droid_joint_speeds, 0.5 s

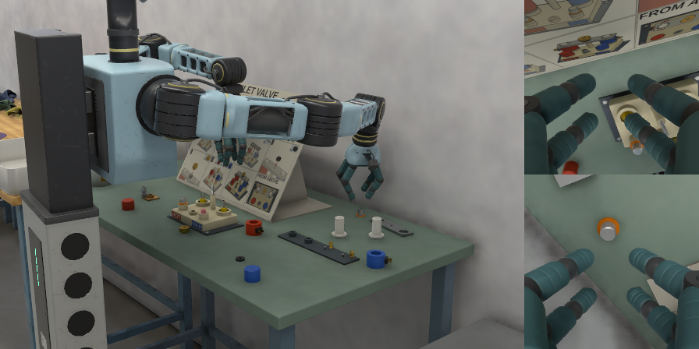R joints 82 18 -87 55 -89 76 56, 613 -85 835, 7 21 -98, -94 35 1, 26, tips 19 -21 131, 19 21 131, -19 21 131, -19 -21 131. L joints 102 46 -99 127 -84 85 -21, 364 122 907, 0 0 -100, -17 -99 0, 24, tips 19 20 131, 19 -20 131, -19 -19 131, -19 19 131. Torso joints 623. Base. Camera -462 -1439 1354, 49 83 -27, 86 -51 -1

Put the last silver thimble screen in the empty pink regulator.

[-0.02, 0.00, 0.00, -0.02, 0.00, -0.03, -0.02, 0.76, 0.000, 0.000, 0.000, 0.000, 0.000, 0.000, 0.000, 0.000, 0.000, 0.000, 0.000, 0.000, 0.00, 0.00, 0.00, 0.00, 0.00, 0.00, 0.00, 0.79, 0.000, 0.000, 0.000, 0.000, 0.000, 0.000, 0.000, 0.000, 0.000, 0.000, 0.000, 0.000, 0.000, 0.000, 0.000, 0.000]
